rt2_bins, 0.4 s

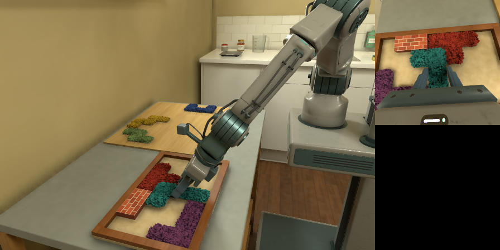R 443 472 36, 56 1 -83, 2 -100 0, 47. Base. Camera 222 1031 469, 31 -87 -39, -95 -32 -2

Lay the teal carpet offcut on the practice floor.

0 128 128 126 128 128 128 169 128 128 128
